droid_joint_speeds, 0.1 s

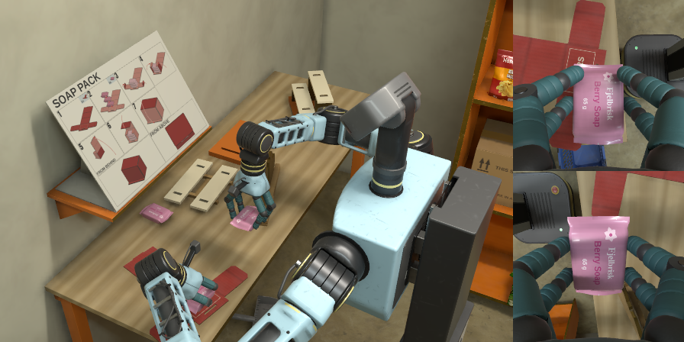R joints 76 26 -68 111 84 -101 83, 397 -19 986, 1 14 -99, 100 -2 1, 50, tips 19 -33 131, 19 33 131, -19 33 131, -19 -33 131. L joints 23 67 -26 118 100 -78 35, 399 195 920, -1 -59 -81, -100 2 0, 30, tips 19 25 130, 19 -21 129, -19 -33 131, -19 33 131. Torso joints 674. Base. Camera -243 971 2021, 42 -68 -60, -85 -52 -1

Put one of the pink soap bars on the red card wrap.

[0.00, 0.00, 0.00, 0.02, 0.00, -0.01, 0.02, 0.69, 0.000, 0.000, 0.000, 0.000, 0.000, 0.000, 0.000, 0.000, 0.000, 0.000, 0.000, 0.000, -0.02, 0.03, 0.02, 0.02, 0.01, 0.02, 0.00, 0.73, 0.000, 0.000, 0.000, 0.000, 0.000, 0.000, 0.000, 0.000, 0.000, 0.000, 0.000, 0.000, 0.000, -0.002, 0.029, -0.01]
